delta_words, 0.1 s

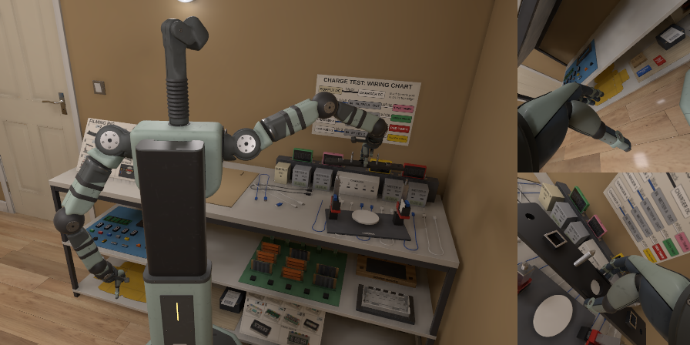R 464 565 1429, -1 100 0, 16 1 99, 47, tips 13 9 105, 20 68 105, 5 68 105, -8 35 47. L -549 1092 1226, 2 100 1, 4 1 -100, 81, tips 13 10 103, 18 -89 104, 3 -90 105, -11 -90 102. Base. Camera 1620, 1 40 92, 100 -3 0

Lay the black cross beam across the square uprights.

R right 24 down 5 near 21 ccw 2 close 15t501520497i499490499m500490498r500500500 L right 0 tipaway 0t500500500 B500500500
